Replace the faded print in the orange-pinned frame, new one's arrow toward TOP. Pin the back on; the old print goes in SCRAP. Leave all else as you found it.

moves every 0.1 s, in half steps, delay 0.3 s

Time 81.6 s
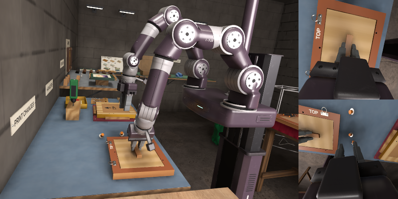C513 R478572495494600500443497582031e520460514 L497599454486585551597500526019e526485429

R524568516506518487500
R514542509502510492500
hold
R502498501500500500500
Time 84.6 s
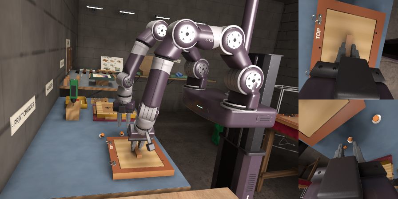C513 R477593497501599513400500510031e509477506 L497599454486585551597500526019e527485429

R502500501
hold
hold
R503522499
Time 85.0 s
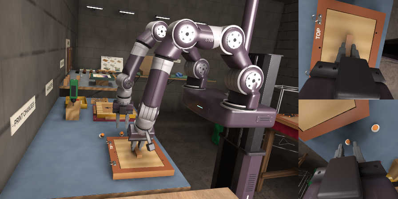C513 R476594496499599513400500491031e508478505 L497599454486585551597500526019e527485429

R504546499
R503546499
R502534501
R502518501
hold
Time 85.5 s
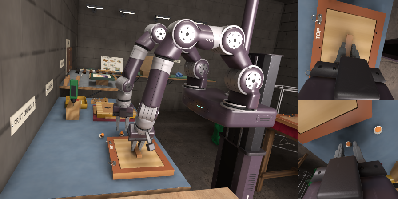C513 R476599496499599513400500491031e507482504 L497599454486585551597500526019e527485429

hold
R502498501500500500469
hold
hold
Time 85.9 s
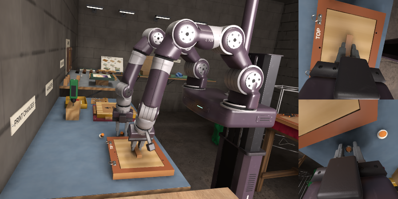C513 R476604496499599513400500491031e505486503 L497599454486585551597500526019e527485429

hold
R502494501
R504468499499502504500
R512440495494504505500
R534424485491508503500
